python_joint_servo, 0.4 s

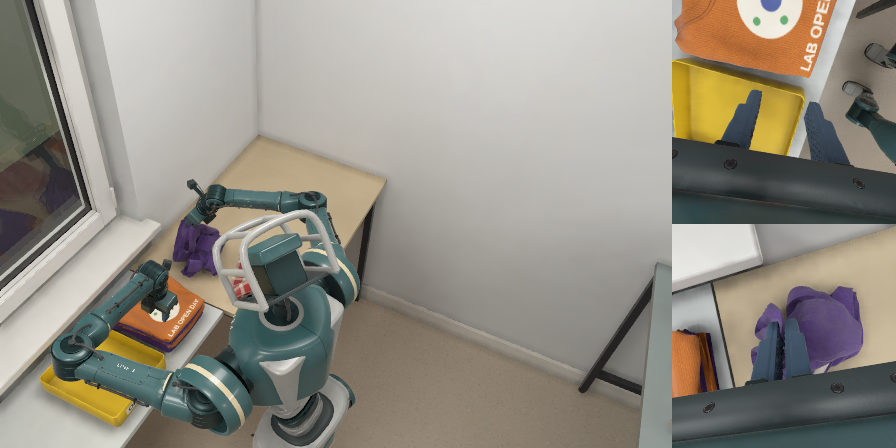R joints 77 48 -82 78 -114 54 27, 657 -305 186, 57 6 -82, 13 -99 1, 5. L joints 97 24 -100 105 85 -77 3, 446 36 212, 18 -6 -98, -97 -19 -16, 44. Torso joints 450. Base. Camera -493 667 1649, 37 -61 -70, -81 -58 7
right.servo_j([1.348, 0.840, -1.438, 1.353, -1.985, 0.949, 0.472])
right.gripper.move(0.005)
left.servo_j([1.694, 0.420, -1.737, 1.835, 1.482, -1.345, 0.045])
left.gripper.move(0.044)
torso.move(0.450)
base.move(0.000, 0.000, 0.000)

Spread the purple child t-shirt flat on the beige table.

right.servo_j([1.459, 0.941, -1.401, 1.475, -1.973, 1.045, 0.519])
right.gripper.move(0.006)
left.servo_j([1.697, 0.420, -1.735, 1.836, 1.485, -1.348, 0.044])
torso.move(0.448)
